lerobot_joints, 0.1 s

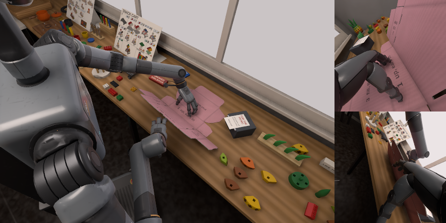R joints 12 50 -71 130 7 -43 15, 338 5 924, 19 6 -98, 36 93 12, 96, tips 17 -37 106, 32 130 106, 6 131 107, -21 131 104. L joints 34 33 -40 59 88 -59 -64, 575 193 818, -10 -6 -99, -34 94 -2, 96, tips 17 11 122, 29 -103 124, 6 -106 123, -18 -107 121. Torso joints 799. Base. Camera 187 -426 1710, 25 56 -79, 91 -41 0
{"right_j1.pos": 12.0, "right_j2.pos": 49.9, "right_j3.pos": -70.6, "right_j4.pos": 129.7, "right_j5.pos": 6.7, "right_j6.pos": -42.8, "right_j7.pos": 15.1, "right_grip.pos": 100, "right_thumb_x.pos": 16.6, "right_thumb_y.pos": -36.7, "right_thumb_z.pos": 106.4, "right_index_x.pos": 31.8, "right_index_y.pos": 129.7, "right_index_z.pos": 106.1, "right_middle_x.pos": 5.6, "right_middle_y.pos": 130.8, "right_middle_z.pos": 107.3, "right_ring_x.pos": -20.5, "right_ring_y.pos": 131.0, "right_ring_z.pos": 103.9, "left_j1.pos": 34.2, "left_j2.pos": 33.4, "left_j3.pos": -39.8, "left_j4.pos": 59.2, "left_j5.pos": 88.5, "left_j6.pos": -58.8, "left_j7.pos": -64.3, "left_grip.pos": 100, "left_thumb_x.pos": 16.7, "left_thumb_y.pos": 11.1, "left_thumb_z.pos": 122.5, "left_index_x.pos": 28.8, "left_index_y.pos": -103.3, "left_index_z.pos": 124.4, "left_middle_x.pos": 5.6, "left_middle_y.pos": -106.4, "left_middle_z.pos": 123.1, "left_ring_x.pos": -18.0, "left_ring_y.pos": -107.0, "left_ring_z.pos": 120.9, "t1.pos": 799.0, "forward.pos": 0.0, "left.pos": 0.0, "turn_left.pos": 0.0}

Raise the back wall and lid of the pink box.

{"right_j1.pos": 7.5, "right_j2.pos": 50.9, "right_j3.pos": -72.4, "right_j4.pos": 128.4, "right_j5.pos": 4.0, "right_j6.pos": -40.6, "right_j7.pos": 15.4, "right_grip.pos": 100, "right_thumb_x.pos": 16.7, "right_thumb_y.pos": -36.8, "right_thumb_z.pos": 106.4, "right_index_x.pos": 31.6, "right_index_y.pos": 130.4, "right_index_z.pos": 106.5, "right_middle_x.pos": 5.6, "right_middle_y.pos": 130.7, "right_middle_z.pos": 106.9, "right_ring_x.pos": -20.6, "right_ring_y.pos": 131.3, "right_ring_z.pos": 103.9, "left_j1.pos": 35.3, "left_j2.pos": 32.2, "left_j3.pos": -41.0, "left_j4.pos": 56.5, "left_j5.pos": 87.5, "left_j6.pos": -59.1, "left_j7.pos": -63.8, "left_grip.pos": 99, "left_thumb_x.pos": 16.8, "left_thumb_y.pos": 11.7, "left_thumb_z.pos": 122.5, "left_index_x.pos": 28.6, "left_index_y.pos": -105.0, "left_index_z.pos": 123.9, "left_middle_x.pos": 5.6, "left_middle_y.pos": -105.4, "left_middle_z.pos": 124.7, "left_ring_x.pos": -18.3, "left_ring_y.pos": -107.5, "left_ring_z.pos": 121.2, "t1.pos": 798.3, "forward.pos": -0.1, "left.pos": 0.0, "turn_left.pos": 0.0}
